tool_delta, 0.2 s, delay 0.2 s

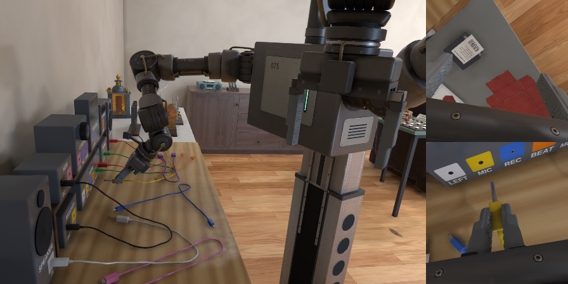R -297 462 1007, -67 74 -5, -7 1 100, 14. L 172 121 409, 0 100 1, 77 0 -64, 110. Base. Camera 534, 2 29 96, 100 -6 0

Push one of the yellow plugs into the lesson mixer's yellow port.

R511490539506502492486 L502498499500500500500 B500500500
